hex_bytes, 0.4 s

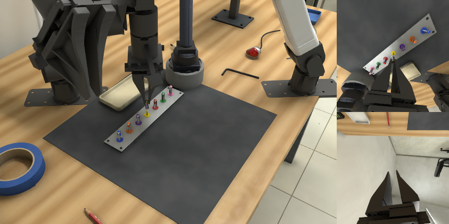R -107 291 372, 57 51 -65, 59 29 75, 18. L -44 478 580, 0 100 1, -100 0 -6, 7. Camera 530, 1 67 75, 100 -1 0

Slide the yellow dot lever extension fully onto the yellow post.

8018078017F8801800C3681B7FF81380E825800FFF
